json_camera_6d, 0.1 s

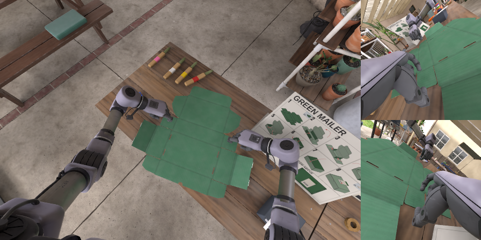R 267 116 800, -23 24 94, -84 -54 -7, 29, tips 15 16 109, 24 76 110, 5 44 74, -11 40 67, -27 38 59. L -83 -5 847, 26 40 88, -95 -7 31, 28, tips 16 -17 108, 24 -76 109, 5 -44 75, -11 -40 67, -27 -38 59. Base. Camera 811, 0 -36 -93
{"right": {"position": [0.267, 0.116, 0.800], "rotation": [-0.497, 0.806, -0.321, -0.837, -0.542, -0.067], "gripper": 0.029, "thumb": [0.015, 0.016, 0.109], "index": [0.024, 0.076, 0.110], "middle": [0.005, 0.044, 0.074], "ring": [-0.011, 0.040, 0.067], "little": [-0.027, 0.038, 0.059]}, "left": {"position": [-0.083, -0.005, 0.847], "rotation": [-0.182, 0.915, -0.359, -0.949, -0.068, 0.307], "gripper": 0.028, "thumb": [0.016, -0.017, 0.108], "index": [0.024, -0.076, 0.109], "middle": [0.005, -0.044, 0.075], "ring": [-0.011, -0.040, 0.067], "little": [-0.027, -0.038, 0.059]}, "base": [0.000, 0.000, 0.000]}

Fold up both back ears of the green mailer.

{"right": {"position": [0.263, 0.121, 0.820], "rotation": [-0.504, 0.806, -0.311, -0.834, -0.548, -0.068], "gripper": 0.028, "thumb": [0.015, 0.016, 0.109], "index": [0.024, 0.076, 0.110], "middle": [0.005, 0.044, 0.074], "ring": [-0.011, 0.040, 0.067], "little": [-0.027, 0.038, 0.059]}, "left": {"position": [-0.079, 0.003, 0.865], "rotation": [-0.180, 0.917, -0.355, -0.950, -0.069, 0.304], "gripper": 0.028, "thumb": [0.015, -0.017, 0.109], "index": [0.024, -0.076, 0.109], "middle": [0.005, -0.044, 0.075], "ring": [-0.011, -0.039, 0.066], "little": [-0.027, -0.038, 0.060]}, "base": [0.000, 0.000, 0.000]}
